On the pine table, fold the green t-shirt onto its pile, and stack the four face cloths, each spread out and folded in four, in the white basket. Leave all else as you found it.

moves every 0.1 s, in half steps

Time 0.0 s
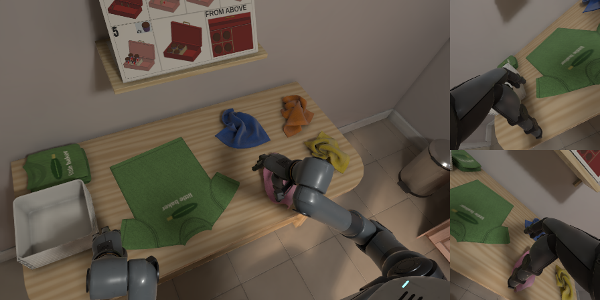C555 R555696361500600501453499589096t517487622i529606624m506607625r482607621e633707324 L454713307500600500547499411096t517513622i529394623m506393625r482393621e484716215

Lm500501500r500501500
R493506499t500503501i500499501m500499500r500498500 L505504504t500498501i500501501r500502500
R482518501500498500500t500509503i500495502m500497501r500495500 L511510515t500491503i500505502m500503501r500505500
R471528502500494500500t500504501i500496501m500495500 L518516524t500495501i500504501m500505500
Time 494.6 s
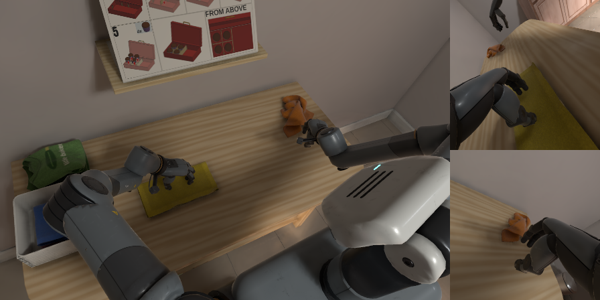C555 R604721428502598520510480597040t517518624i526575625m506575625r485576621e655621354 L485740377500600500412500453054t516489623i527418625m506417624r484417621e452633305

R518504515 L499510503500506500500
R509500508500502500500
hold
L500500500
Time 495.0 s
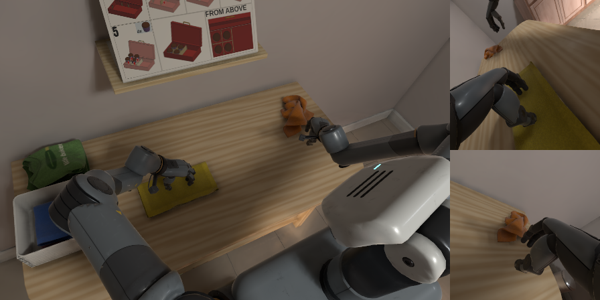C555 R606722430502598520512480597040t517518624i526575625m506575625r485575621e655621354 L485741378500600499411500455054t516489623i527418625m506417624r484417621e453634306

hold
hold
L500502500
L500506500
L502508499
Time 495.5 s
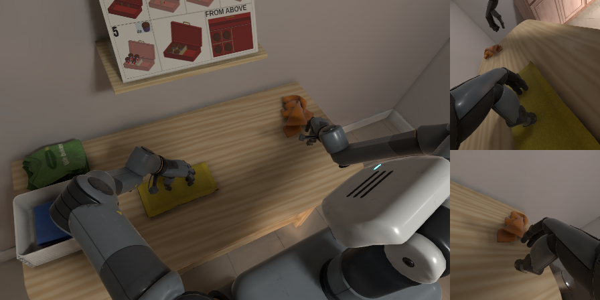C555 R606722430502598520512480597040t517518624i526575625m506575625r485575621e655621354 L485742378500600500411500455054t516489623i527418625m506417624r484417621e453635306

L500508500
L500506500
L500506500
L500508500
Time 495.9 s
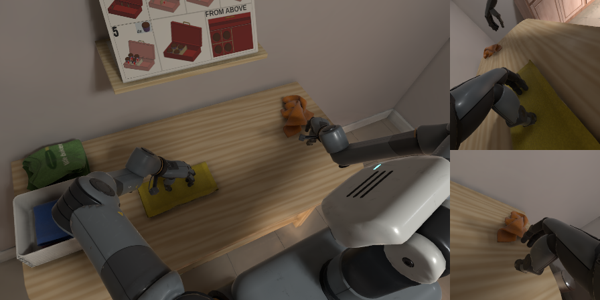C555 R606722430502598520512480597040t517518624i526575625m506575625r485575621e655621354 L485744378500600500411500455054t516489623i527418625m506417624r484417621e454636306

L500508500
L502506499
L499506498
L499508498
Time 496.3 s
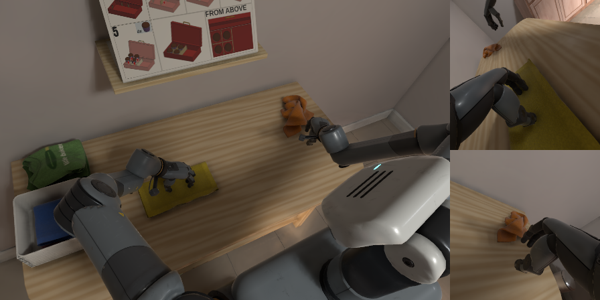C555 R606722430502598520512480597040t517518624i526575625m506575625r485575621e655621354 L485745378500600500411500455054t516489623i527417625m506417624r484417621e454637306

L500508500t501499500i500502500m500502500r500502500
L500508500t501494500i500503500m500501500r501506500
Lt501489500i500505500m500502500
Lt501486499i500507500m500503500
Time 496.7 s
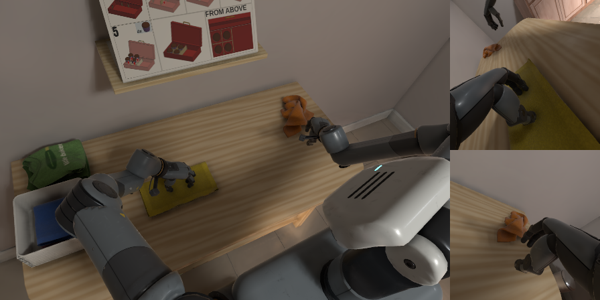C555 R606722430502598520512480597040t517518624i526575625m506575625r485575621e655621354 L486745378501600500411500455047t517484623i527420625m506419624r485422621e454638306

Lt501486499i499508500m500504500r500503500
L498508497t501484498i499510499m500506500r500504500
Lt501489498i499509499m500506500r500505500
Lt500495499m500505500r501506500
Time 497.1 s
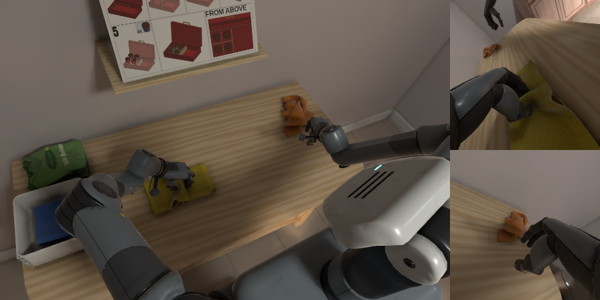C555 R606722430502598520512480597040t517518624i526575625m506575625r485575621e655621354 L486745378501600500411501455025t518469622i526428624m506425624r485427621e454638306

Lm500504500r500505500
Lt500503501i500501500m500502500r500502500
Lt499509502i500499501m500501501r500499500
L496508498t499509502m500501501
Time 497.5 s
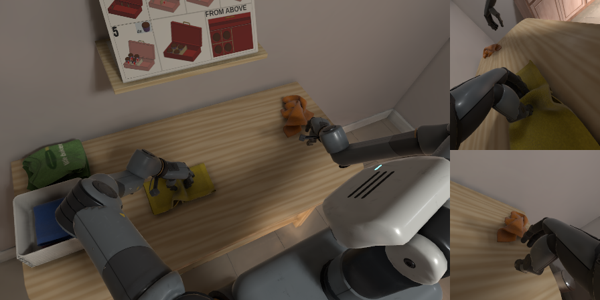C555 R606722430502598520512480597040t517518624i526575625m506575625r485575621e655621354 L486745378501600500411501455027t517472623i526430624m506427624r485429621e454638306

Lt499506502i500501501r500501500
Lt500499500i500501500r500504500
Lt501490498i500505499m500503499r500505500
Lt501484496i499509498m500505499r500504500
